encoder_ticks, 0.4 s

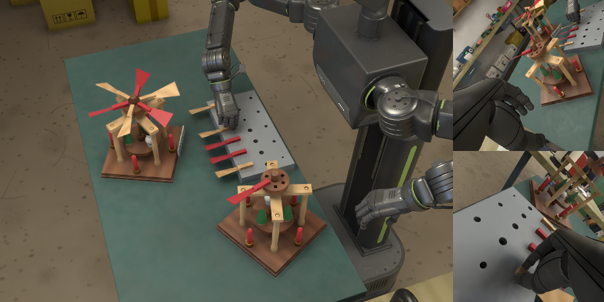R joints 85 64 -105 126 99 -44 -38, 366 -137 45, 0 0 -100, 1 100 0, 0, tips 13 30 105, 13 49 106, 5 36 61, -9 34 54, -18 33 49. L joints 72 137 -60 128 136 -67 -44, 236 422 263, 0 0 -100, -82 58 0, 36, tips 12 -15 104, 18 -63 105, 3 -64 105, -10 -64 102, -23 -66 92. Torso joints 662. Base. Camera 739 935 1233, -21 -62 -75, -94 33 -1
3016,2775,851,3479,3172,1553,1620,0,13,30,105,13,49,106,5,36,61,-9,34,54,-18,33,49,2867,3608,1369,3504,3597,1280,1550,36,12,-15,104,18,-63,105,3,-64,105,-10,-64,102,-23,-66,92,662,0,0,2048

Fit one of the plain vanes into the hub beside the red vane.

3047,2779,874,3500,3189,1524,1655,0,14,40,102,15,40,102,5,36,58,-9,34,51,-17,33,47,2868,3608,1369,3504,3597,1280,1550,36,12,-15,104,18,-63,105,3,-64,105,-10,-65,102,-23,-66,91,663,0,0,2048
